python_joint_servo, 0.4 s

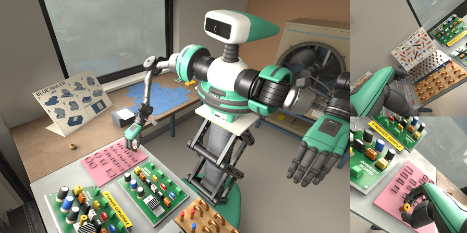R joints 14 77 -46 126 23 -51 65, 393 -272 30, 0 0 -100, 100 1 0, 18, tips 15 30 124, 24 63 125, 6 63 125, -10 40 66, -22 39 60. L joints 112 116 -70 130 99 -87 16, 297 420 394, 0 -1 -100, -100 0 0, 96, tips 15 12 123, 21 -106 124, 4 -106 125, -13 -107 122, -28 -104 102. Torso joints 311. Base. Camera 775 449 783, -56 -60 -57, -73 69 0
right.servo_j([0.253, 1.337, -0.794, 2.200, 0.406, -0.882, 1.127])
right.gripper.move(0.018)
right.move_thumb(0.015, 0.030, 0.124)
right.move_index(0.024, 0.063, 0.125)
right.move_middle(0.006, 0.063, 0.125)
right.move_ring(-0.010, 0.040, 0.066)
right.move_little(-0.022, 0.039, 0.060)
left.servo_j([1.950, 2.021, -1.214, 2.271, 1.721, -1.526, 0.277])
left.gripper.move(0.096)
left.move_thumb(0.015, 0.012, 0.123)
left.move_index(0.021, -0.106, 0.124)
left.move_middle(0.004, -0.106, 0.125)
left.move_ring(-0.013, -0.107, 0.122)
left.move_little(-0.028, -0.104, 0.102)
torso.move(0.311)
base.move(0.000, 0.000, 0.000)

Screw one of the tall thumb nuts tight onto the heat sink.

right.gripper.move(0.015)
right.move_thumb(0.015, 0.031, 0.124)
right.move_index(0.024, 0.060, 0.125)
right.move_middle(0.006, 0.059, 0.125)
right.move_little(-0.021, 0.039, 0.059)
